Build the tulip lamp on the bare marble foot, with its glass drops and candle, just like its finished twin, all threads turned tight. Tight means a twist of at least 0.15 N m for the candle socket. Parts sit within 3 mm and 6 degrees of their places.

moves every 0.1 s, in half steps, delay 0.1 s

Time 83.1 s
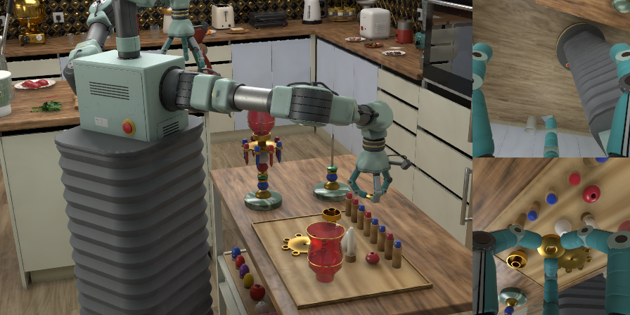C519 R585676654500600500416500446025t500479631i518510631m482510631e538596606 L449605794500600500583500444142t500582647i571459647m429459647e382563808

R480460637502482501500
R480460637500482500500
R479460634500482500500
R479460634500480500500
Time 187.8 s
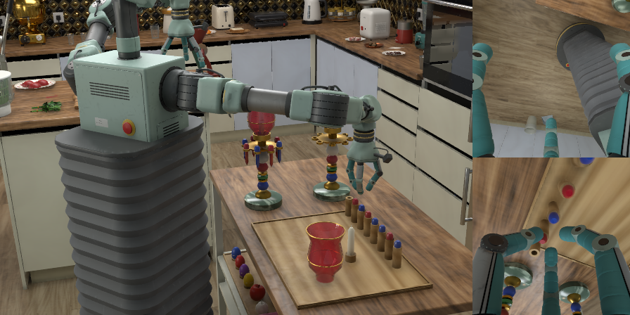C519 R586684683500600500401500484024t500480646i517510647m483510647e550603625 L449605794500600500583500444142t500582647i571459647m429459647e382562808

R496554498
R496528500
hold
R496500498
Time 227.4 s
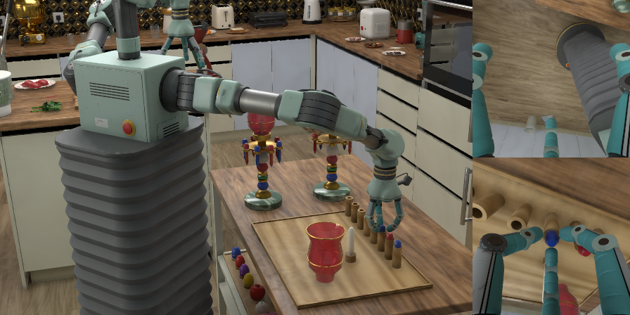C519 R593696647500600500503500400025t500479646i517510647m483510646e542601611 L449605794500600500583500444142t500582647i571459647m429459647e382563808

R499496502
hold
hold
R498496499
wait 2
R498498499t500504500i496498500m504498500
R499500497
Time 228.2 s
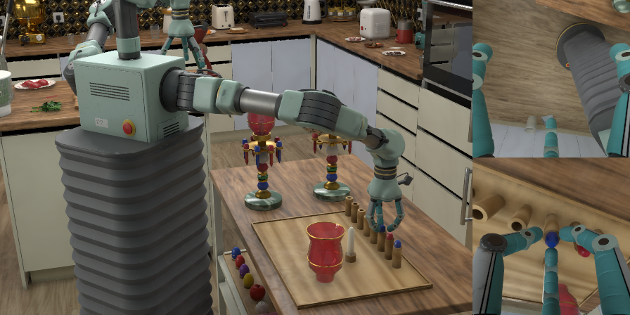C519 R593696647500600500503500400025t500479646i517510647m483510646e542601612 L449605794500600500583500444142t500582647i571459647m429459647e382563808

Rt500504500i496498500m504498500
Rt500504500i496498500m504497500
Rt500504500i496497500m499500500
Rt500501500i498499499m502499499
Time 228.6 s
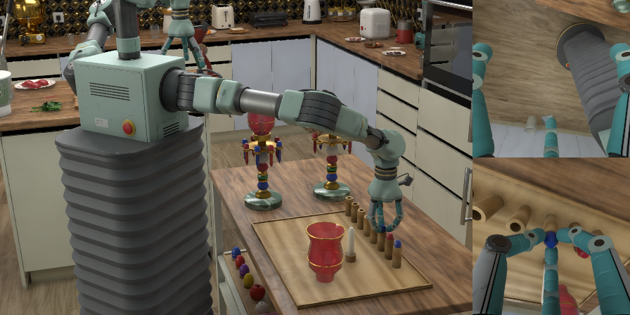C519 R593696647500600500503500400016t500484646i514508647m486508647e542602612 L449605794500600500583500444142t500582647i571459647m429459647e382563808

Rt500504498i493496496m507496496
Rt500506497i491495495m511494495
Ri492495495m509495495
R496492500
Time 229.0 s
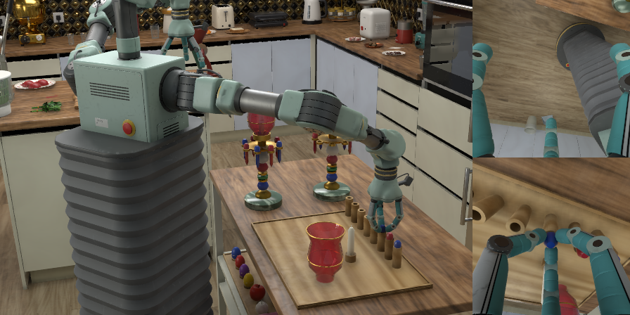C519 R593696647500600500503500400014t500485646i512507647m487508646e542602612 L449605794500600500583500444142t500582647i571459647m429459647e382563808

R496484500
R496464500m508496496
R498444499
R497424501
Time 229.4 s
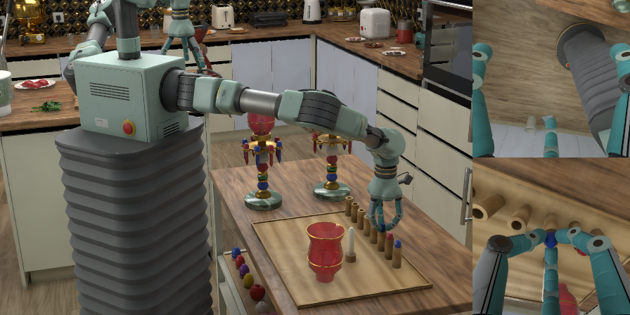C519 R593694647499600500503500400014t500485646i512507646m487508646e542601611 L449605794500600500583500444142t500582647i571459647m429459647e382563808

R497412501
R491410514e489494481
R485416535e496498494
R475422566e508502511
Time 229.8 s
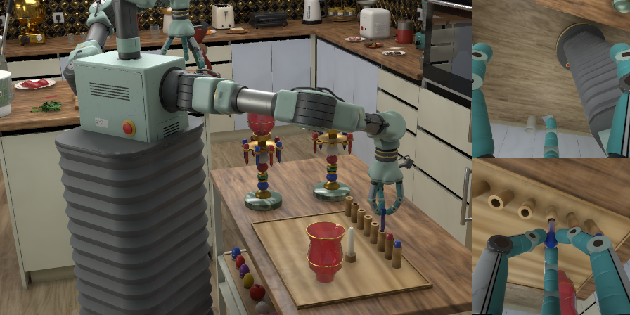C519 R593681647500600500503500400014t500485646i513507646m487508646e539599607 L449605794500600500583500444142t500582647i571459647m429459647e382563808

R469426592500498500500t500506497i492496496e519502525
R462428610
R458430618500496500500m507495497
R457432621
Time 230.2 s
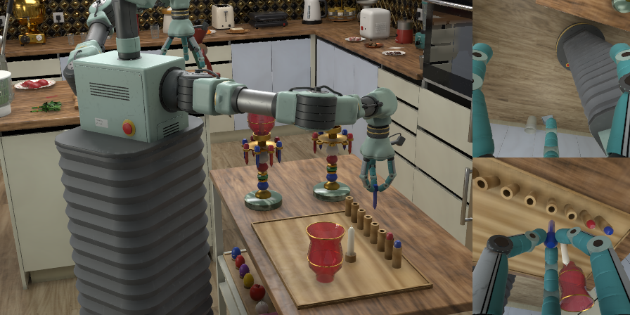C519 R589669660500600500504500400014t500485646i512507646m487508646e541599609 L449605794500600500583500444142t500582647i571459647m429459647e382563808

R457436621
R456440623500498500500
R456442623
R455444625500496500500
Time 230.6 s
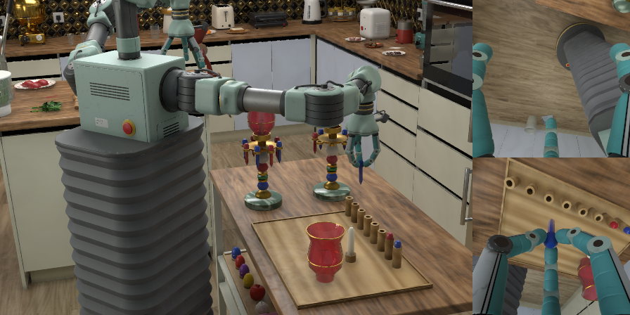C519 R582658681500600500505500400014t500485646i512507646m486508646e547600619 L449605794500600500583500444142t500582647i571459647m429459647e382563808

R455446625
R454448627e538486610 Le504500500
R454450627500498500500
R454452627500498500500
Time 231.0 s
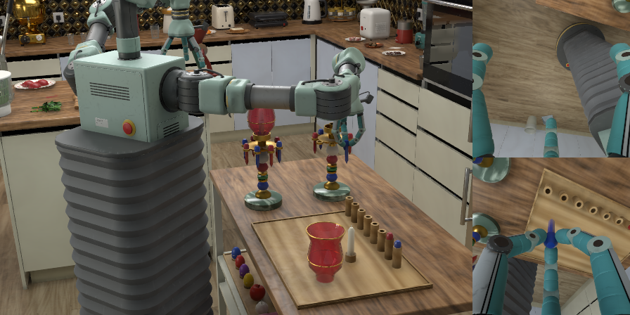C519 R575650702500600500507500400014t500485646i512507646m486508646e554599635 L449605794500600500583500444142t500582647i571459647m429459647e382563808

R454454627
R454460627500498500500
R454466627i493495497m509496496
R458478615500496500500
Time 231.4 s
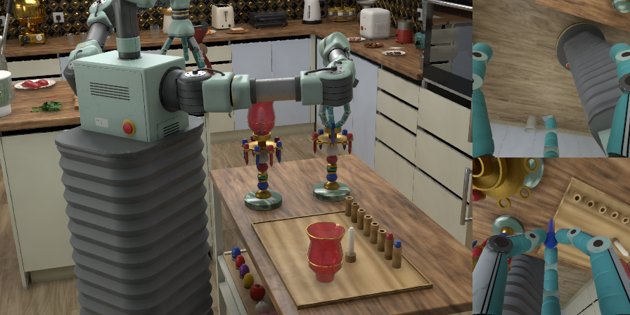C519 R567641727500600500508500400014t500485646i512507646m487508646e558595661 L449605794500600500583500444142t500582647i571459647m429459647e382562808

R466492593
R477510562
R487526531
R493528510503500499500
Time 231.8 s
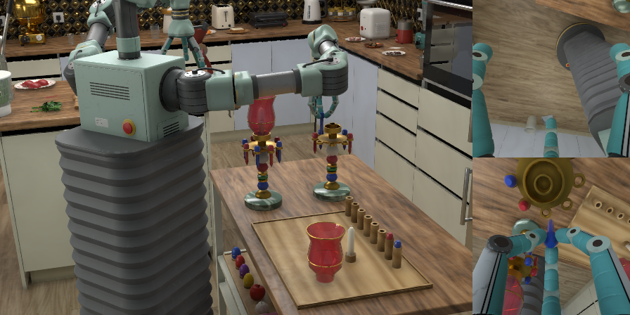C519 R563640742500600499510499400014t500485646i513507647m487508646e558594672 L449605795500600500583500444142t500582647i571459647m429459647e382562808

hold
hold
hold
Ri492496496m507495496
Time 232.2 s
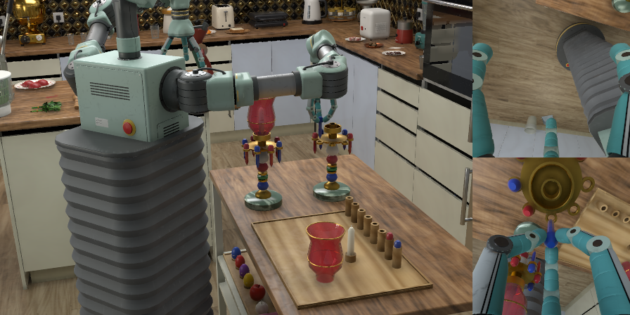C519 R562644743500600500510500400014t500485646i513507647m487508646e558596673 L449605794500600500583500444142t500582647i571459647m429459647e382562808

hold
hold
hold
R495498496
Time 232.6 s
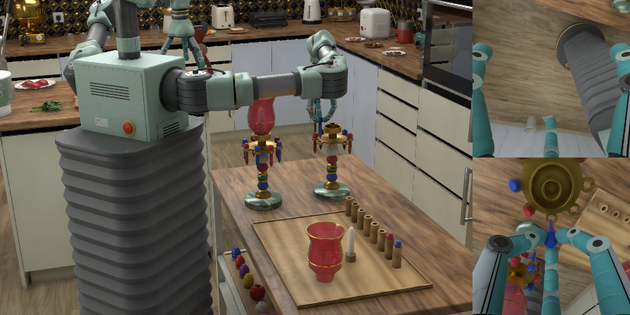C519 R562644743500600500510500400014t500485646i513507647m487508646e558596673 L449605794500600500583500444142t500582647i571459647m429459647e382562808

hold
hold
hold
hold
R496508500
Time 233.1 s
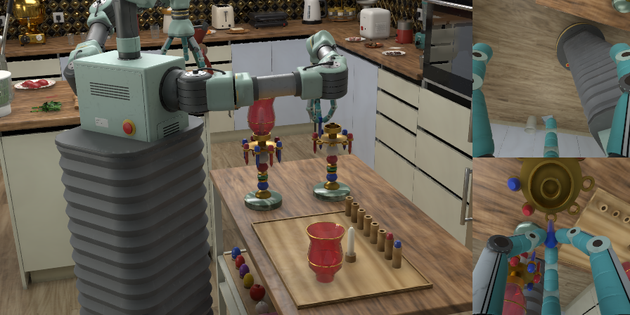C519 R562644743500600500510500400014t500485646i513507647m487508646e558596673 L449605794500600500583500444142t500582647i571459647m429459647e382562808

R496522500
R496542500
R496554498
R496564498
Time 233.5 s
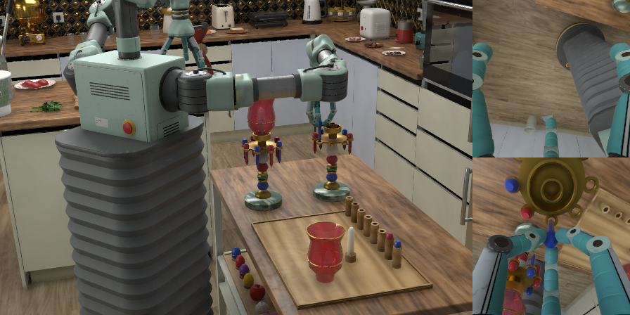C519 R562649743500600500510500400014t500485646i513507647m487508646e558598673 L449605794500600500583500444142t500582647i571459647m429459647e382562808

R496562498
R496550498
R496534498
R496516498
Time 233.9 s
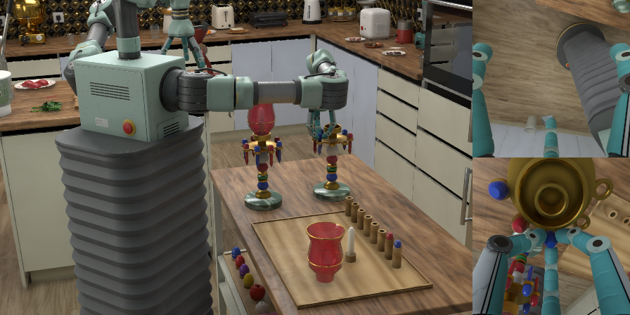C519 R562660743500600500510500400014t500485646i513507647m487508646e558604672 L449605794500600500583500444142t500582647i571459647m429459647e382562808

hold
hold
hold
Rt500503498i496498498m504498498
R497494501t500500501i499500500m501500500
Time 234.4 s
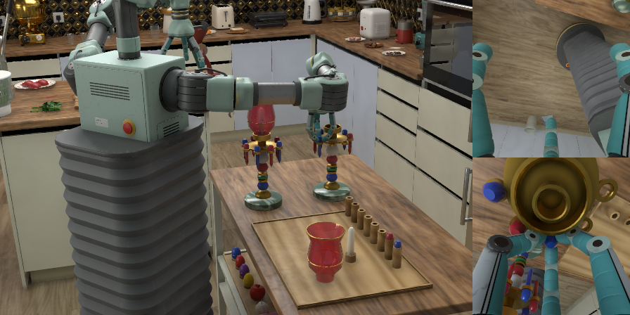C519 R562661743500600500510500400014t500485646i513507647m487508646e558605672 L449605794500600500583500444142t500582647i571459647m429459647e382562808

R497490501t500499500i501501500m499501500
R498482499t500497500i502501500m498501500
R497468496t500496499i503502499m497502499
R499454488500502500500
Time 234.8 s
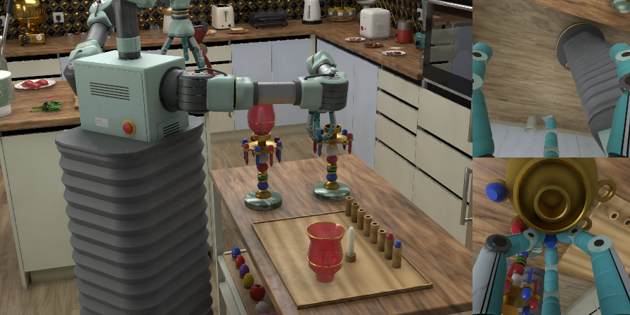C519 R562660743500600500510500400018t500482646i514508647m485509647e558605672 L449605794500600500583500444142t500582647i571459647m429459647e382562808

R505446467500504500500t500499500i503502500m498501500
R514446440500508500500
R525452408500510500500t500500501
R533458387500512500500
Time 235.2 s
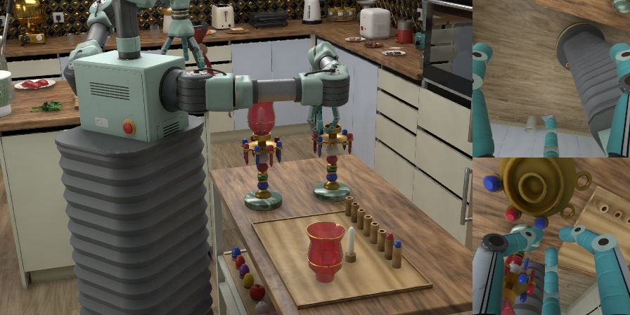C519 R563652737500600500507500400024t500480646i517510646m483510646e558601668 L449605794500600500583500444142t500582647i571459647m429459647e382562808

R538468372500514500500m499500500
R538476367498514499500
R538484367498514499500
R537490369498514499500
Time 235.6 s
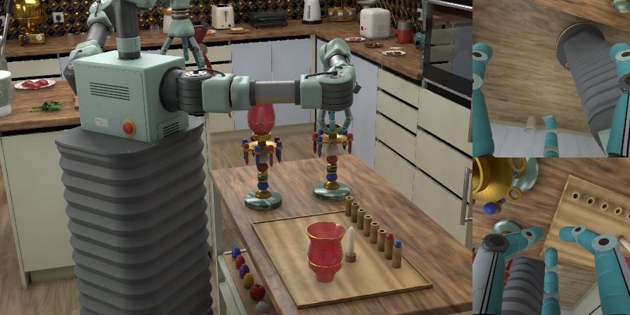C519 R570647716500600501499501400024t500480647i517510646m482510646e557598649 L449605794500600500583500444142t500582647i571459647m429459647e382562808

R537496369500514500500
R537502369500514500500
R535510368499514502500
R535514368499514502500
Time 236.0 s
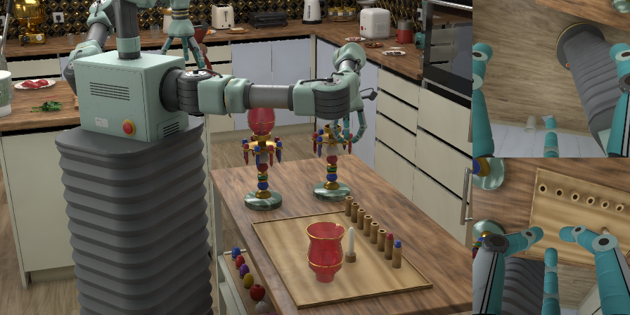C519 R577647694500600501491501400025t500480647i517510646m482510646e552598630 L449605794500600500583500444142t500582647i571459647m429459647e382563808

R537520369500514500500
R536524371498514499500
R536532371498514499500
R535536373498514499500
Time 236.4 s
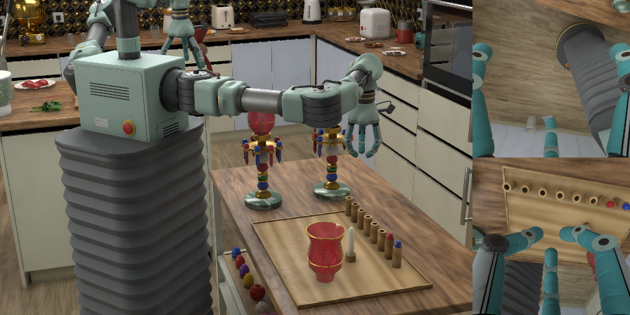C519 R583651671500600500483500402025t500480647i517510646m482510646e544599615 L449605794500600500583500444142t500582647i571459647m429459647e382563808

R536544375500514500500
R534550379501514498500
R533558381501514498500
R532564384499514497500e478508472
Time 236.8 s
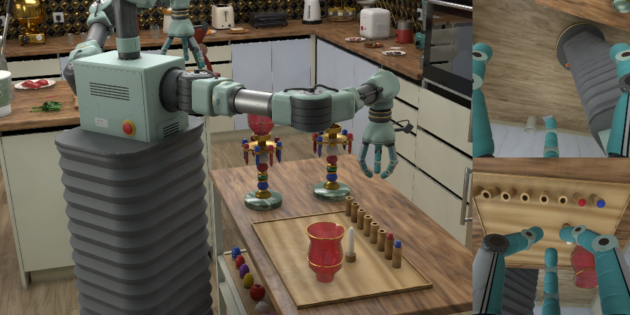C519 R590659650499600500475500403025t500480647i517510646m482510646e537598605 L449605794500600500583500444142t500582647i571459647m429459647e382563808

R531572391498514499500e486512482
R527582398498514499500e495518493 Le504502500
R524594409500514500500
R520602423501514498500
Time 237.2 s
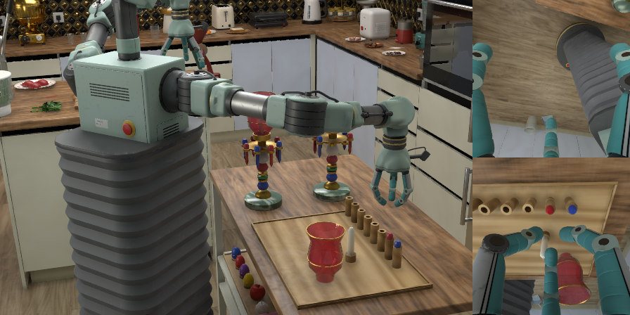C519 R595672632499600500467500406025t500480647i517510646m482510646e533600601 L449605794500600500583500444142t500582647i571459647m429459647e382563808

R514604449501510498500
R506598470499508497500
R502578487
R497556496
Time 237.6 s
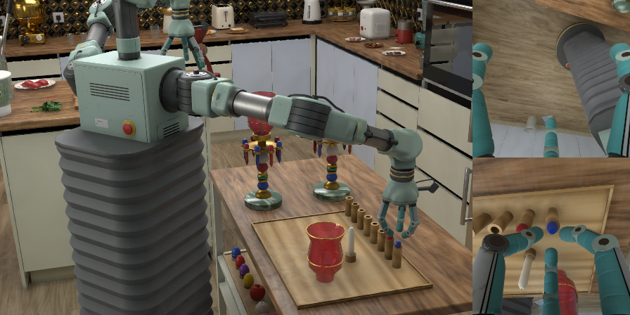C519 R598692623500600500461500408025t500480647i517510646m482510646e536603604 L449605794500600500583500444142t500582647i571459647m429459647e382563808

R498530499
hold
R496500498
hold
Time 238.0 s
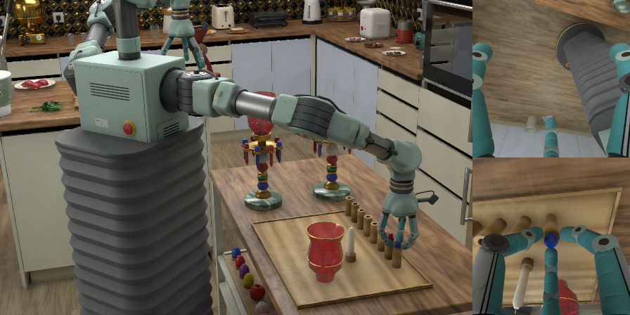C519 R598696623500600500461500408025t500480647i517510646m482510646e538603606 L449605794500600500583500444142t500582647i571459647m429459647e382563808

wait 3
R496496503
hold
hold
R497494501
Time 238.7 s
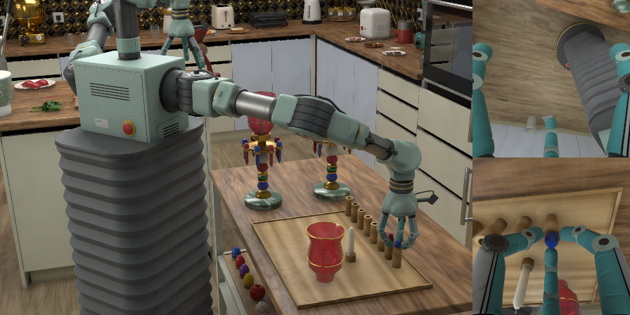C519 R598696623500600500461500408025t500480647i517510646m482510646e538603606 L449605794500600500583500444142t500582647i571459647m429459647e382563808

hold
hold
R498498499t500505499i497498500m503498500
Rt500506499i496497500m504498500
Rt500505500
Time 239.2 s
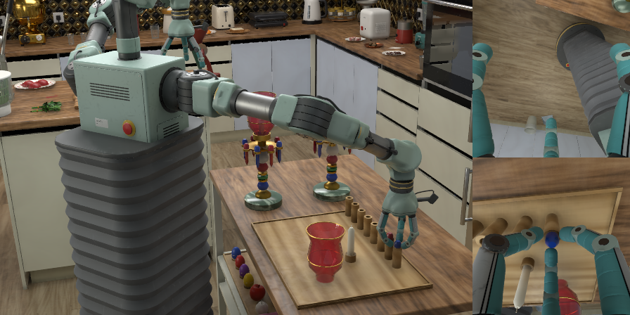C519 R598696623500600500461500408021t500483646i516510647m483509646e538603606 L449605794500600500583500444142t500582647i571459647m429459647e382563808

Rt500504500i496497500m504498500
Rt500499500i498499500m500501500
Rt500503498i495497497m505497497
R496498498t500507497i491495495m509495495
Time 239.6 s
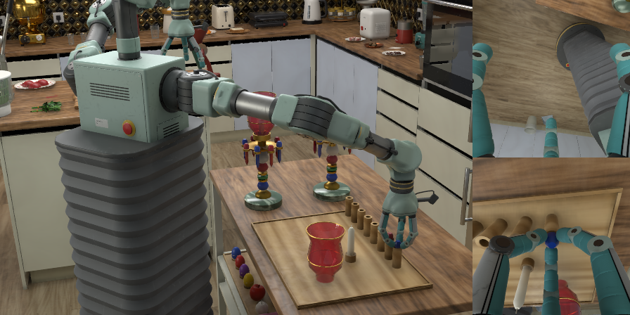C519 R598696623500600500461500408016t500485647i514508647m485509647e538603606 L449605794500600500583500444142t500582647i571459647m429459647e382563808

R496496498t500507497
R496488498
R496476500
R497456501m508495496
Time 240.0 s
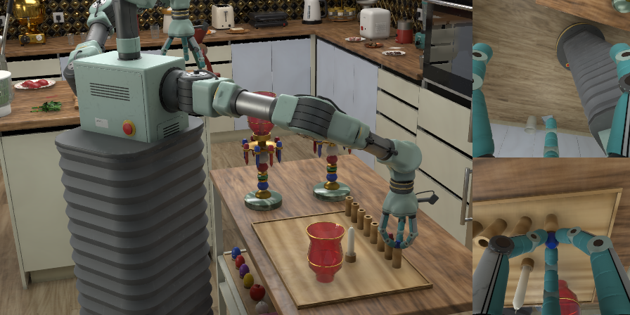C519 R598696623500600500461500408014t500486646i513507646m486508646e538603606 L449605794500600500583500444142t500582647i571459647m429459647e382563808

R496438500e485498484
R497418501e484494479
R498406504t500506497m509494496e486490482
R504410520i491496495e499490497
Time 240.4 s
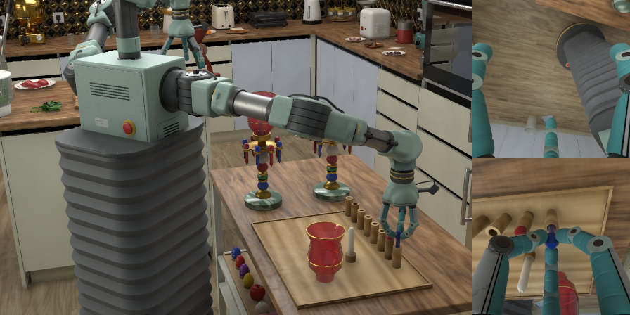C519 R598687623500600500461500408014t500486646i513507646m486508646e535603603 L449605794500600500583500444142t500582647i571459647m429459647e382563808

R509420542t500507497i490495495m510494495
R517432575t500508496i489494494m511493494
R520440601500502500500
R519446621
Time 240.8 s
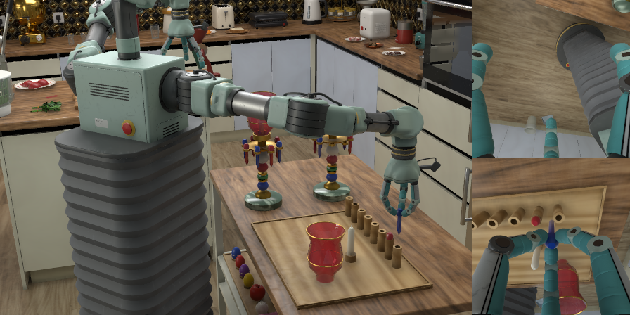C519 R600673629500600500461500408013t500486646i513507646m486508646e535601603 L449605794500600500583500444142t500582647i571459647m429459647e382563808

R516452628
R510456631
R505458631
R499458631
